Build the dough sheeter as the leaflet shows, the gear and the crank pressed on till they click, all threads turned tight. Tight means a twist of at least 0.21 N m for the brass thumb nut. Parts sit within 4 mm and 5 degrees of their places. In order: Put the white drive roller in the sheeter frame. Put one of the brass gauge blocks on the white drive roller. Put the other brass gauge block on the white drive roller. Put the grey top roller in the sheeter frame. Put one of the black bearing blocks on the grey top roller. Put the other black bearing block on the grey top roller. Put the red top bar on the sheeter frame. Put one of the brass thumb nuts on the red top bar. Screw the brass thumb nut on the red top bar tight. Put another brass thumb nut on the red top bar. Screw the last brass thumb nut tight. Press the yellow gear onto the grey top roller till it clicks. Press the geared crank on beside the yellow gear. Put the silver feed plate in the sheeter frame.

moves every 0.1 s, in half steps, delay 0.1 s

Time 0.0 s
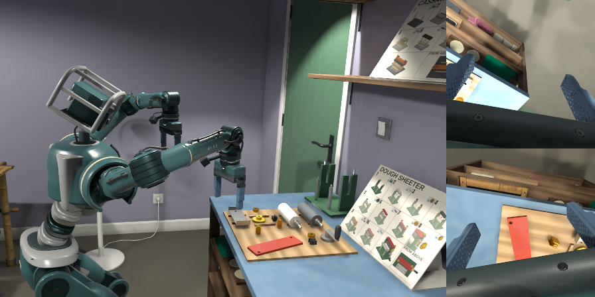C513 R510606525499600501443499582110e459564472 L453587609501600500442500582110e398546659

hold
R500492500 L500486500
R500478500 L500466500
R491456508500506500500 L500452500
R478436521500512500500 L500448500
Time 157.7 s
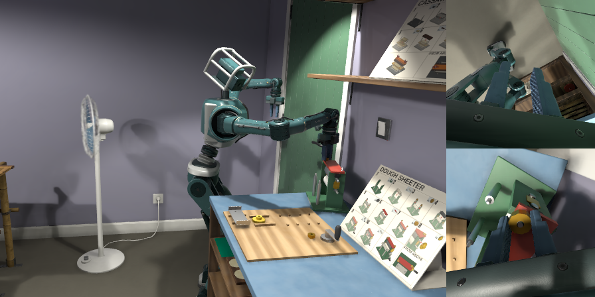C513 R631606677500600501589500545025e567566641 L588577836500600500583500444026e525533875

R497498502498576501500
R497498502498548501500e501496502
R498498501498522501500
hold
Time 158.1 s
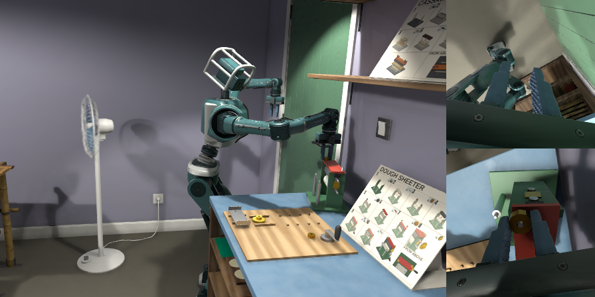C513 R631606677499600500600501510025e567565641 L588577836500600500583500444026e525533875

hold
R498498501500502500513
hold
hold
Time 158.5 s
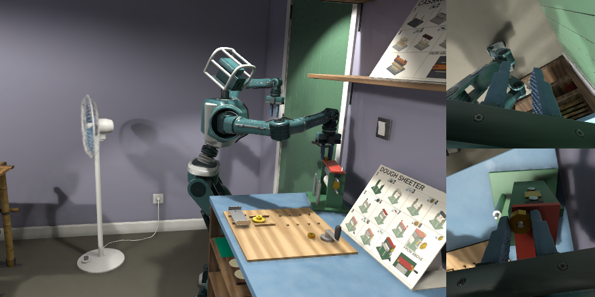C513 R631606678499600500600501509035e567565641 L588577836500600500583500444026e525533875

hold
R500498500
R500488500
R499472498
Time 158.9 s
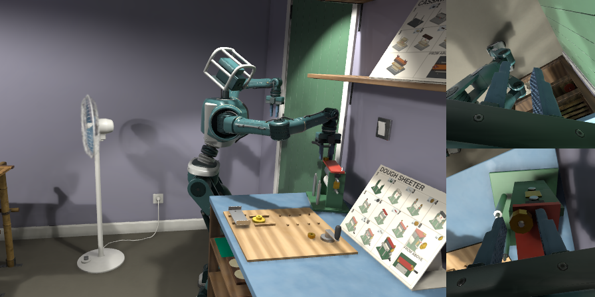C513 R631605678499600500600501509038e567565641 L588577836500600500583500444026e525533875

R492450491500496500500
R480436480501490502500
R455456453501478502500
R433486429500468500500e434496438
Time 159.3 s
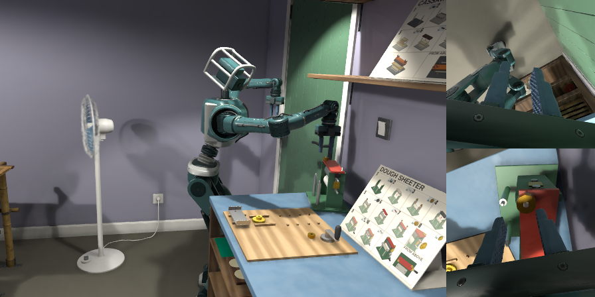C513 R626594673499600501599501517038e564561638 L588578836500600500583500444026e525533875

R422510417500462500500
R421516418500460500500
R421520418501460502500
R420518416499460503500
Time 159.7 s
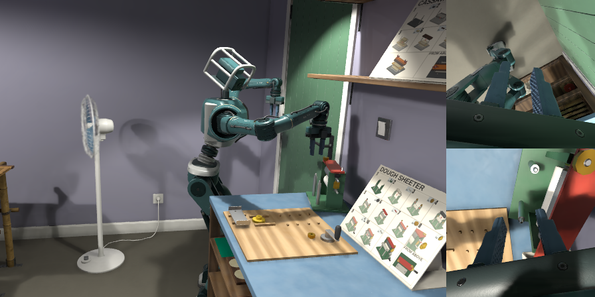C513 R610597655500600501590500544038e545564624 L588577836500600500583500444026e525533875

R420520416499460503500
R421518418500460500500
R421518418500462500500
R420518416499462503500
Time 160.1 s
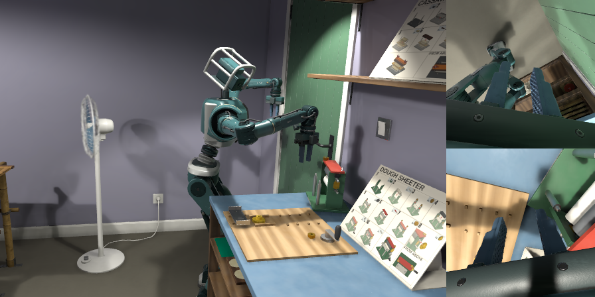C513 R593601638500600500574500567038e524567616 L588577836500600500583500444026e525533875

R420520416499460503500
R421520418501460502500
R421518418500460500500
R421518418498460501500
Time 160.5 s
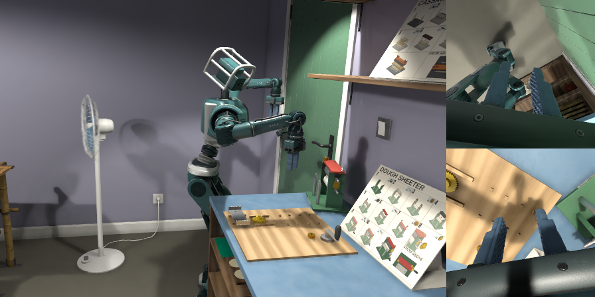C513 R576605620500600501552499586038e504567615 L587577836500600500583500444026e525533875

R420518416498460501500
R420520416499460503500e428504513
R420518416501460502500e436506515
R421518418500460500500e440506515
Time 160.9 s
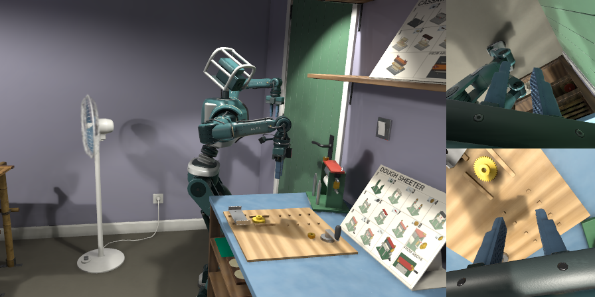C513 R560609603499600501525499597038e488568618 L587578836500600500583500444026e525533875

R421518418498460501500
R421520418498460501500
R420520416498460501500
R420518416500460500500
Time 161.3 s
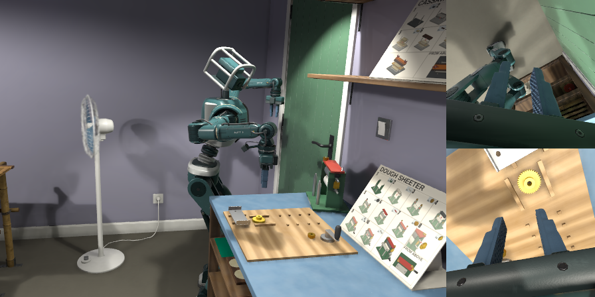C513 R543613585500600500497500600038e478568621 L588577836500600500583500444026e525533875

R421518418501460502500
R421518418499460503500e491506504
R421518418498460501500
R421518418500460500500
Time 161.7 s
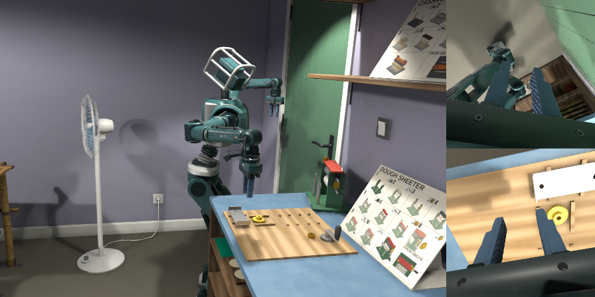C513 R526617568500600500468500595038e476568623 L588578836500600500583500444026e525533875

R421518418500460500500
R425520420498462501500
R435530433498466501500
R452538448498474501500
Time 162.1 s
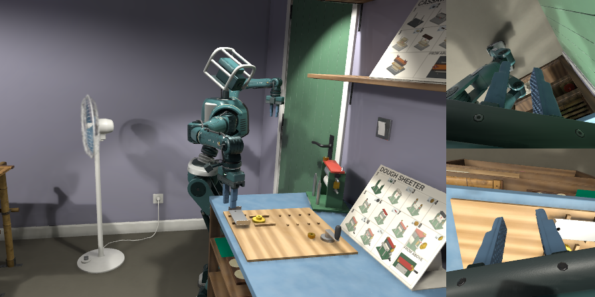C513 R510622551500600501444500583038e481568620 L587577836500600500583500444026e525533875

R475538469498484501500
R492532488
R501518497
hold
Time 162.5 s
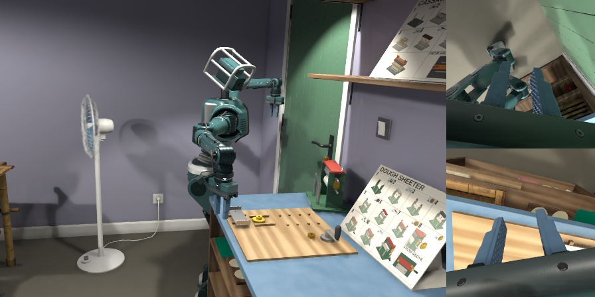C513 R507628547500600500439500579038e484570619 L588577836500600500583500444026e525533875

hold
R503500501
B500500501
B508501510
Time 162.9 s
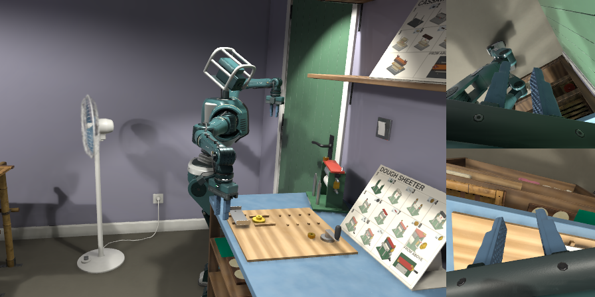C513 R507628547500600500439500579038e484570619 L587577836500600500583500444026e525533875

B522503527
B537506545
B547508557
B551509562
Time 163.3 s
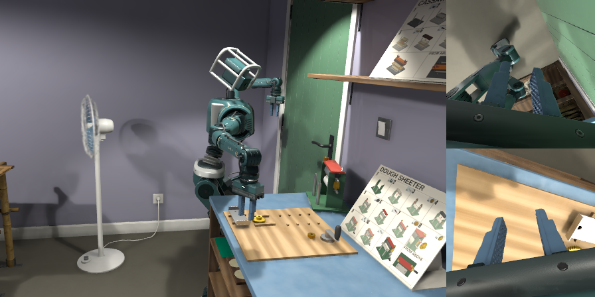C513 R544628551500600500430500572038e513570620 L591577847500600500589500454026e523533879

B548509559
B539507548
B526504532
hold
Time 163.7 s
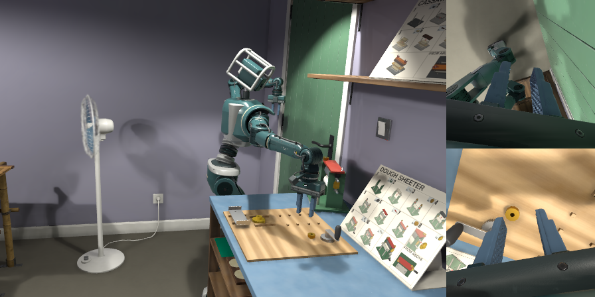C513 R589628562499600499421500561038e549570625 L593578861500600500594500467026e522533883

hold
hold
hold
hold
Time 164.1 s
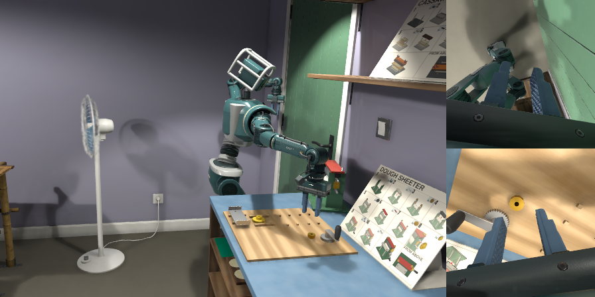C513 R589628562500600500421500561038e549570625 L592577861500600500595500467026e522533883

hold
hold
R500502500500494500500
R503502501500488500504
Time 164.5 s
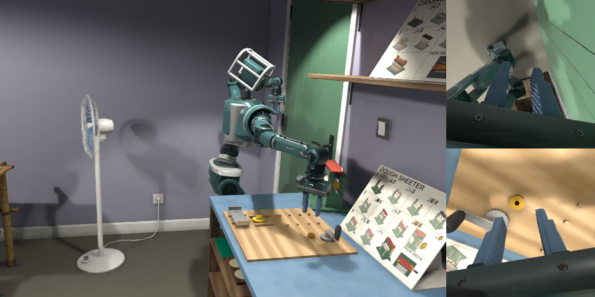C513 R589628562500600500420500559038e549570625 L593577861500600500595500467026e522533883

R503504501500478500500
R504508500500470500500
R504510500502464499500
R507508500503460501500
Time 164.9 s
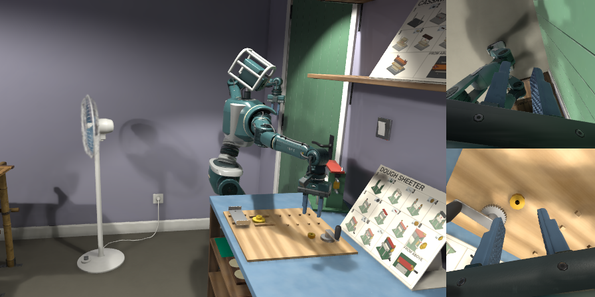C513 R590630562501600500409501542042e550570625 L593577861500600500595500467026e522533883

R507508500501460502500
R507508500500460500500
R506510501502462499500
R504514500502466499500
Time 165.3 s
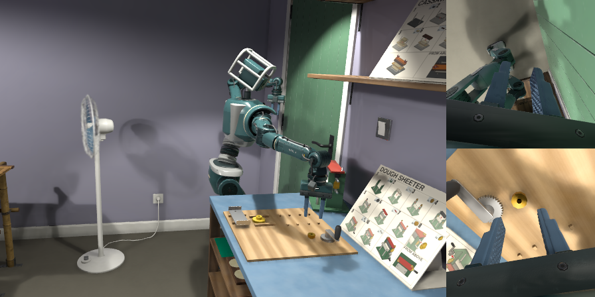C513 R591632562500600501401500514042e552571625 L593577861500600500595500467026e522533883

R504522500500476500500
R502526499500486500500
R501518502
hold
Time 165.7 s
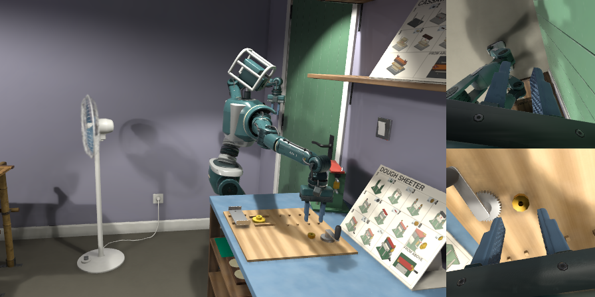C513 R592636562501600501400501502042e553572625 L593577861500600500595500467026e522533883

hold
hold
R500510500
R500522500
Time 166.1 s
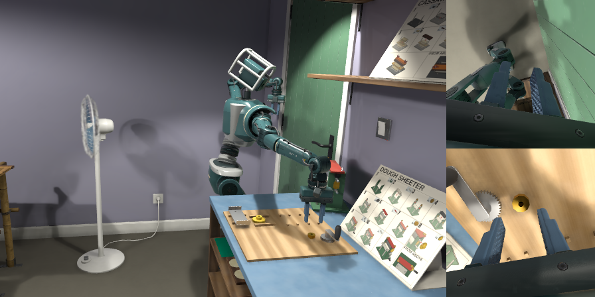C513 R592637562501600501400501502042e553572625 L593577861500600500595500467026e522533883

R500540500
R500554500501502497500
R500554500
R502544499
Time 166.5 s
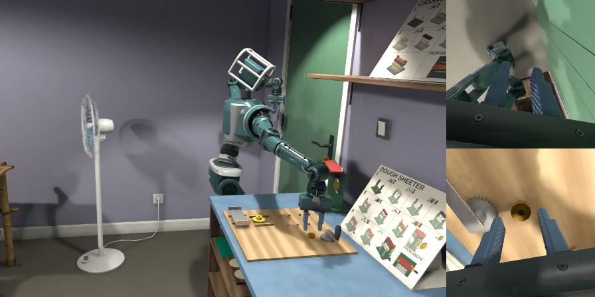C513 R592647562502600502400502503042e556575625 L593577861500600500595500467026e522533883

R502528499
R499516498
hold
R500502500
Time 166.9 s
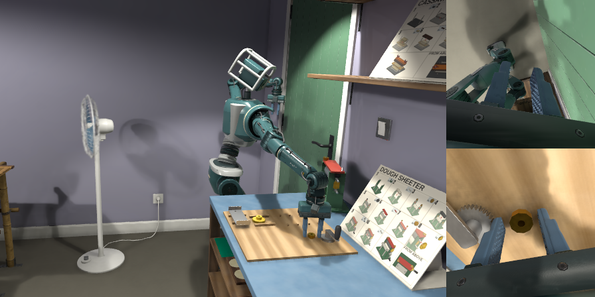C513 R592651562502600501400502503042e558576626 L593577861500600500595500467026e522533883

hold
R500500500500500500470
R500500500
hold
hold
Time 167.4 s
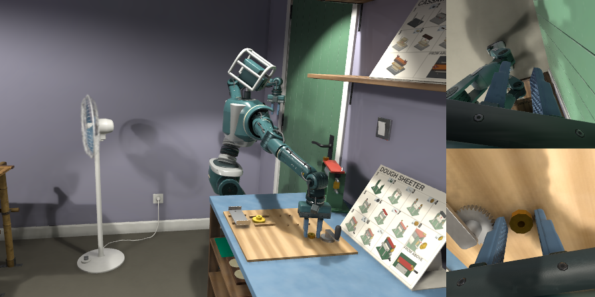C513 R592651562502600501400502503027e558576626 L593577861500600500595500467026e522533883

hold
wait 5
R500502500
hold
hold
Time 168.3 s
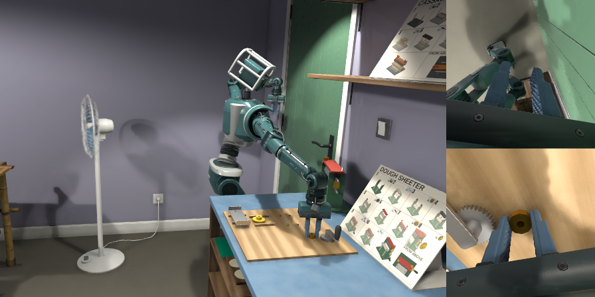C513 R592651562502600501400502503025e558576626 L593577861500600500595500467026e522533883

R498492501
R499476503
R502452503500498500500
R508430512500494500500
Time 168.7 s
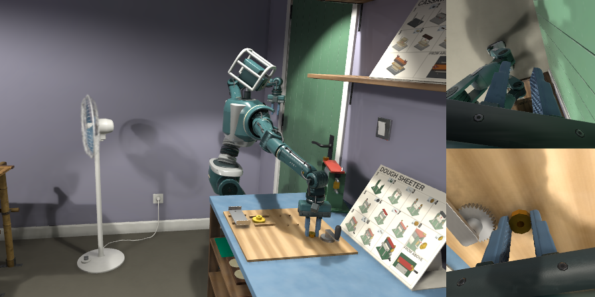C513 R592648562502600501400502503025e555574625 L593577861500600500595500467026e522533883

R521418532500484500500
R534418552500474500500
R545430569500466500500
R550444577501462502500
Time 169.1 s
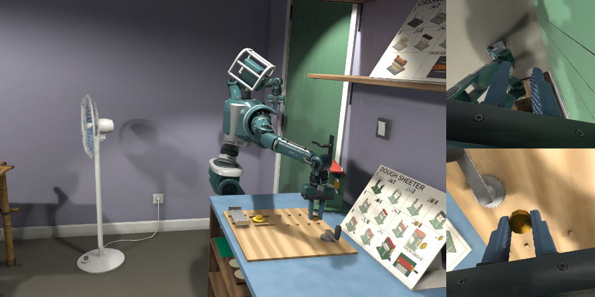C513 R597631570502600501401502489025e545569626 L593577861500600500595500467026e522533883

R553452582501460502500
R553454582502460499500
R553454582502460499500e502502499
R553454582501460502500
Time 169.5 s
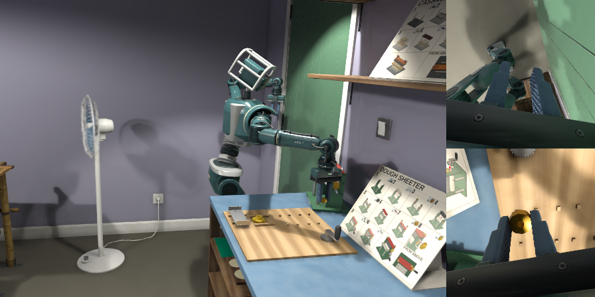C513 R607621587501600501408501461025e543568626 L593577861500600500595500467026e522533883

R556454583501460502500
R555452581500460500500
R552452581502460499500
R552454581503460501500
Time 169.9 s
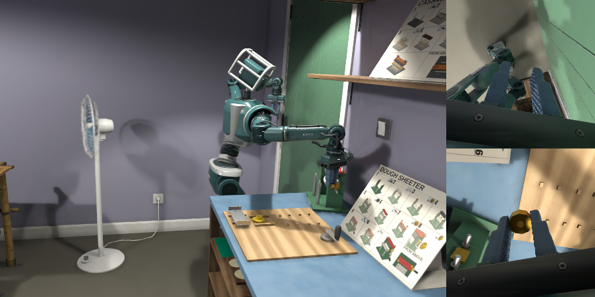C513 R619611604500600500423501436025e548567625 L593577861500600500595500467026e522533883

R553454582501460502500
R553454582500460500500
R552454581500462500500
R551456579500462500500
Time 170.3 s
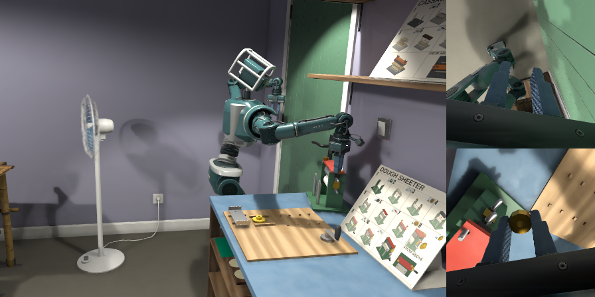C513 R629601621500600501445500416025e559567625 L593577861500600500595500467026e522533883

R546468571500466500500
R536486555500472500500
R521506532500484500500
R508518512
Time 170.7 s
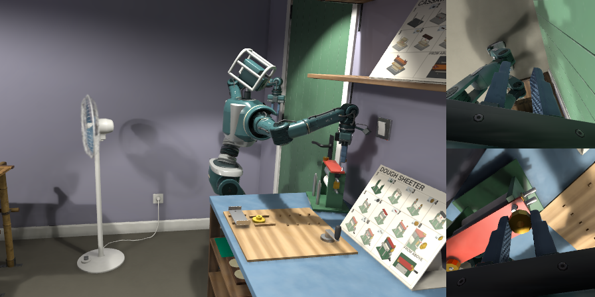C513 R638595635500600500465500406025e569567627 L593577861500600500595500467026e522533883

R501516502
R499506498502500499500
hold
R500500500
